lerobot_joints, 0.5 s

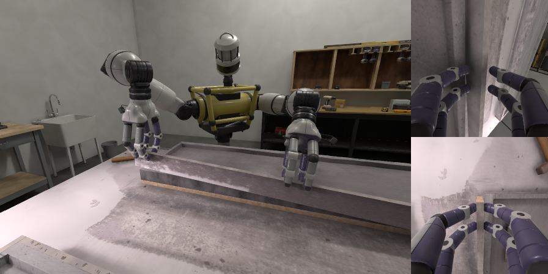R joints -8 126 7 99 -58 87 58, 548 -720 172, -5 -5 -100, -70 72 0, 12, tips 30 -17 234, 29 21 234, -29 21 234, -29 -17 234. L joints 93 -13 -73 35 -98 60 3, 983 -292 125, 41 -53 -74, 56 -50 66, 50, tips 29 38 234, 29 -38 235, -29 -38 235, -29 38 235. Torso joints 553. Camera 1395 -815 488, -87 40 -30, 43 90 -3
{"right_j1.pos": -7.9, "right_j2.pos": 125.8, "right_j3.pos": 7.4, "right_j4.pos": 98.8, "right_j5.pos": -57.5, "right_j6.pos": 86.5, "right_j7.pos": 57.6, "right_grip.pos": 6, "right_thumb_x.pos": 29.5, "right_thumb_y.pos": -16.6, "right_thumb_z.pos": 233.7, "right_index_x.pos": 29.5, "right_index_y.pos": 21.0, "right_index_z.pos": 234.4, "right_middle_x.pos": -29.5, "right_middle_y.pos": 20.6, "right_middle_z.pos": 234.3, "right_ring_x.pos": -29.5, "right_ring_y.pos": -17.0, "right_ring_z.pos": 234.0, "left_j1.pos": 93.2, "left_j2.pos": -13.4, "left_j3.pos": -73.1, "left_j4.pos": 35.0, "left_j5.pos": -98.1, "left_j6.pos": 59.9, "left_j7.pos": 2.9, "left_grip.pos": 25, "left_thumb_x.pos": 29.5, "left_thumb_y.pos": 37.8, "left_thumb_z.pos": 234.2, "left_index_x.pos": 29.5, "left_index_y.pos": -37.6, "left_index_z.pos": 234.7, "left_middle_x.pos": -29.5, "left_middle_y.pos": -37.6, "left_middle_z.pos": 234.7, "left_ring_x.pos": -29.5, "left_ring_y.pos": 37.5, "left_ring_z.pos": 234.7, "t1.pos": 552.6}

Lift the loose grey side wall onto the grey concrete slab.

{"right_j1.pos": -7.5, "right_j2.pos": 128.0, "right_j3.pos": 8.6, "right_j4.pos": 97.4, "right_j5.pos": -56.4, "right_j6.pos": 88.3, "right_j7.pos": 57.3, "right_grip.pos": 0, "right_thumb_x.pos": 29.5, "right_thumb_y.pos": 7.3, "right_thumb_z.pos": 222.2, "right_index_x.pos": 29.5, "right_index_y.pos": -17.8, "right_index_z.pos": 215.2, "right_middle_x.pos": -29.5, "right_middle_y.pos": -18.0, "right_middle_z.pos": 215.3, "right_ring_x.pos": -29.5, "right_ring_y.pos": 18.1, "right_ring_z.pos": 215.7, "left_j1.pos": 93.2, "left_j2.pos": -12.9, "left_j3.pos": -73.4, "left_j4.pos": 35.9, "left_j5.pos": -98.5, "left_j6.pos": 59.6, "left_j7.pos": 3.7, "left_grip.pos": 16, "left_thumb_x.pos": 29.5, "left_thumb_y.pos": 30.3, "left_thumb_z.pos": 234.4, "left_index_x.pos": 29.5, "left_index_y.pos": -27.8, "left_index_z.pos": 234.7, "left_middle_x.pos": -29.5, "left_middle_y.pos": -27.8, "left_middle_z.pos": 234.7, "left_ring_x.pos": -29.5, "left_ring_y.pos": 27.7, "left_ring_z.pos": 234.7, "t1.pos": 552.6}
